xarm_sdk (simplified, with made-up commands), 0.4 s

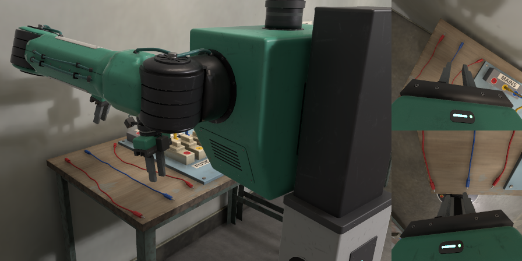R 363 111 82, -13 -5 -99, 37 -93 0, 30. L 739 117 145, 31 18 -93, 50 -86 0, 27. Base. Camera -450 589 558, 75 -56 -34, -59 -80 2
right.set_servo_cartesian([363.4, 111.4, 81.6, -179.9, 8.3, 21.9])
right.set_gripper_position(234)
left.set_servo_cartesian([739.1, 116.7, 144.7, 179.7, -21.2, 30.3])
left.set_gripper_position(212)
base.move(0.0, 0.0, 0.0)

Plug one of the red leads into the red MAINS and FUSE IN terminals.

right.set_servo_cartesian([345.8, 155.5, 68.9, -179.8, 16.3, 18.7])
right.set_gripper_position(432)
left.set_servo_cartesian([751.4, 166.0, 112.1, 179.5, -33.2, 18.3])
left.set_gripper_position(432)
base.move(-0.1, 0.0, 0.0)
